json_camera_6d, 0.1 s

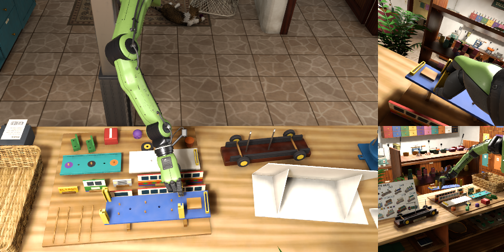R -30 222 1228, 24 79 56, 11 56 -82, 5, tips 16 33 124, 16 61 125, 7 45 62, -10 43 56. Base. Camera 1172, 4 -70 -72
{"arm": {"position": [-0.030, 0.222, 1.228], "rotation": [0.966, -0.256, -0.048, 0.106, 0.556, -0.824], "gripper": 0.005, "thumb": [0.016, 0.033, 0.124], "index": [0.016, 0.061, 0.125], "middle": [0.007, 0.045, 0.062], "ring": [-0.010, 0.043, 0.056]}, "base": [0.000, 0.000, 0.000]}

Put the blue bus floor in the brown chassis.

{"arm": {"position": [-0.030, 0.221, 1.227], "rotation": [0.966, -0.253, -0.045, 0.107, 0.554, -0.826], "gripper": 0.000, "thumb": [0.015, 0.045, 0.120], "index": [0.018, 0.049, 0.121], "middle": [0.007, 0.045, 0.063], "ring": [-0.011, 0.042, 0.056]}, "base": [0.000, 0.000, 0.000]}
